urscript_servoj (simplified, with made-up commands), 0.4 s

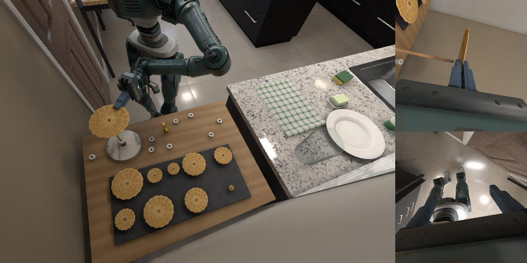R joints -15 134 55 138 -39 78 -110, 234 -169 364, 0 0 -100, 0 -100 0, 110. L joints 71 59 -106 130 -30 -87 17, 497 247 239, 99 17 -2, 2 0 100, 3. Torso joints 492. Base. Camera 709 637 758, -45 -17 -88, -47 88 7
right: servoj([-0.2624, 2.3325, 0.9581, 2.4138, -0.6806, 1.3529, -1.9211])
right: rq_move(0)
left: servoj([1.2307, 1.0294, -1.8546, 2.2760, -0.5206, -1.5227, 0.2950])
left: rq_move(249)
set_torso([0.492])
set_base([0.000, 0.000, 0.0000])

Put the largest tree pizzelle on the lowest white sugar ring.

left: servoj([1.2042, 0.9905, -1.8684, 2.2514, -0.5805, -1.5119, 0.2982])
left: rq_move(255)
set_base([0.000, 0.000, 0.0002])
